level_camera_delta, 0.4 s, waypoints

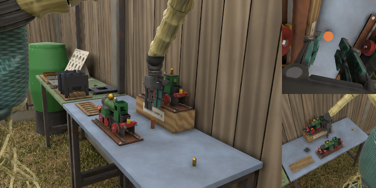R 65 361 1155, -1 100 0, -85 -1 -52, 41. Base. Camera 484, 0 26 97, 100 -2 0

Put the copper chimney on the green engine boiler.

R503572500501502499500 B500500500
